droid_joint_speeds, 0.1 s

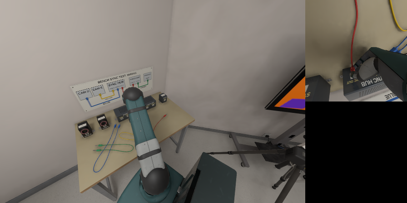R joints 32 51 108 -20 -136, 564 -355 42, 50 -81 -31, 27 49 -83, 3, tips 14 33 124, 16 56 126, 6 45 62. Torso joints 635. Base. Head -53 39. Camera -9 105 817, 47 -62 -63, -80 -60 0

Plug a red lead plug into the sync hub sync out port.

[0.00, 0.02, -0.07, 0.05, 0.00, 1.00, 0.000, 0.000, 0.000, 0.000, 0.000, 0.000, 0.000, 0.000, 0.000, 0.000, 0.000, 0.000, 0.00, 0.00, 0.00]
